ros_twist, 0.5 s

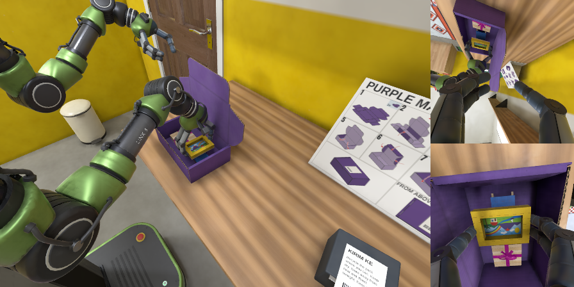R 487 -33 887, 0 0 -100, -100 6 0, 85, tips 0 -51 145, 12 51 146, -12 51 146. L 558 222 1102, 17 -81 -56, 98 21 0, 40, tips 0 29 146, 12 -28 147, -12 -28 147. Base. Camera 247 -448 1371, 42 56 -71, 78 -63 -3

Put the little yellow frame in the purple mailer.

right_twist: {linear: {x: -0.001, y: 0.001, z: -0.028}, angular: {x: 0.00, y: 0.00, z: 0.00}}
right_gripper: {position: 0.079}
right_thumb: {thumb_x: 0.000, thumb_y: -0.021, thumb_z: 0.000}
right_index: {index_x: 0.000, index_y: 0.020, index_z: 0.000}
right_middle: {middle_x: 0.000, middle_y: 0.020, middle_z: 0.000}
left_twist: {linear: {x: 0.000, y: 0.000, z: 0.000}, angular: {x: 0.00, y: 0.00, z: 0.00}}
left_gripper: {position: 0.040}
left_thumb: {thumb_x: 0.000, thumb_y: 0.000, thumb_z: 0.000}
left_index: {index_x: 0.000, index_y: 0.000, index_z: 0.000}
left_middle: {middle_x: 0.000, middle_y: 0.000, middle_z: 0.000}
cmd_vel: {linear: {x: 0.000, y: 0.000}, angular: {z: 0.000}}
